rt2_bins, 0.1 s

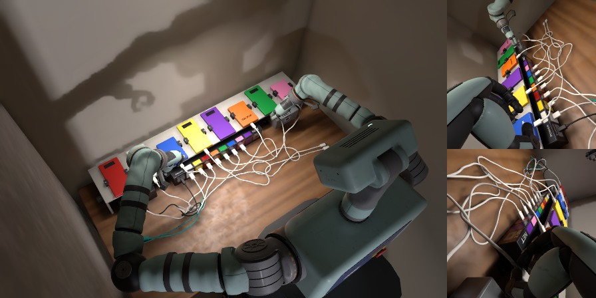R 536 -272 894, 31 0 -95, 0 100 0, 1, tips 15 28 91, 16 48 92, 5 36 62. L 473 228 1043, 9 2 -100, -26 97 0, 9, tips 15 -24 90, 14 -55 92, 5 -36 62. Base. Camera -86 446 2074, 44 -32 -84, -56 -83 2

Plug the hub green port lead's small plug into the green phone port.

0 128 128 128 128 128 128 255 128 131 126 128 125 126 128 128 127 128 128 128 128 128 128 226 128 128 128 128 128 128 128 128 128 128 128 128
